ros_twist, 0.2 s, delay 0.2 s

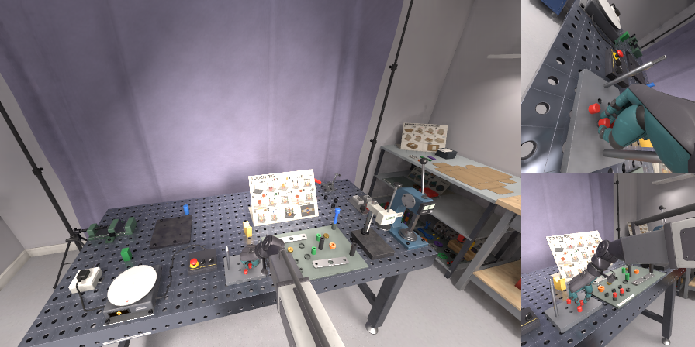R 702 130 890, 24 -9 -97, 39 92 1, 10, tips 15 35 122, 23 60 122, 7 60 123, -8 29 64, -17 31 56. Base. Camera 45 161 1720, 88 -11 -47, -12 -99 0

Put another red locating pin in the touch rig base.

twist: {linear: {x: 0.000, y: 0.000, z: 0.000}, angular: {x: 0.00, y: 0.00, z: 0.00}}
gripper: {position: 0.000}
thumb: {thumb_x: -0.002, thumb_y: -0.041, thumb_z: 0.015}
index: {index_x: 0.004, index_y: 0.013, index_z: 0.000}
middle: {middle_x: 0.002, middle_y: 0.021, middle_z: 0.006}
ring: {ring_x: 0.000, ring_y: 0.000, ring_z: 0.000}
little: {little_x: 0.000, little_y: 0.000, little_z: 0.000}
cmd_vel: {linear: {x: 0.000, y: 0.000}, angular: {z: 0.00}}
